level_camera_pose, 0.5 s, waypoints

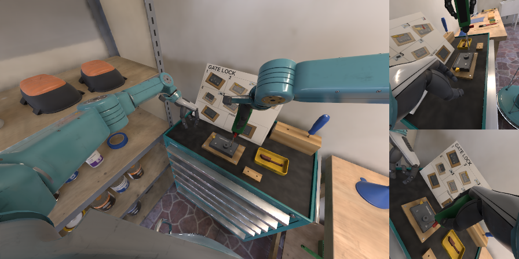R 167 324 348, 0 100 -1, 22 1 97, 35, tips 25 20 124, 23 72 125, 6 69 125. L -19 448 451, 5 91 -42, -99 0 -12, 13, tips 15 -27 125, 16 -66 125, 6 -43 74. Base. Camera 542, 0 73 69, 100 0 0
R542581337500600499522501597035t500500500i500500500m500500500 L495612363505591458401500488013t500500500i500500500m500500500 B500500500

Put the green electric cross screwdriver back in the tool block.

R545580337500600499522501597020t500527492i499485496m500489495
